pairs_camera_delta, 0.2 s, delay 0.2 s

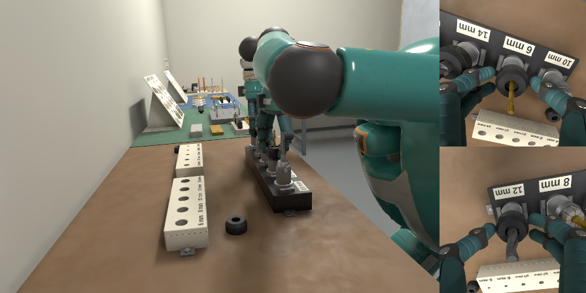R 110 -56 942, 8 96 27, -3 28 -96, 42, tips 0 -31 145, 12 29 146, -12 29 146. L 130 6 716, 6 96 28, 33 24 -91, 45, tips 0 32 145, 12 -31 146, -12 -31 146. Base. Camera 1175, -7 -96 -27

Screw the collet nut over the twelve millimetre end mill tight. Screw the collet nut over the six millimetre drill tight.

R: position x=+1 y=+0 z=-1 rotation rx=-3.0 ry=-38.9 rz=-11.0 grip=+3 thumb thumb_x=+0 thumb_y=-1 thumb_z=+0 index index_x=+0 index_y=+2 index_z=+1 middle middle_x=+0 middle_y=+1 middle_z=+0 | L: position x=+1 y=+0 z=+0 rotation rx=-3.0 ry=-38.8 rz=-11.0 grip=+1 thumb thumb_x=+0 thumb_y=+0 thumb_z=+0 middle middle_x=+0 middle_y=+0 middle_z=+0 | base forward=+0 left=+0 turn_left=+0.0
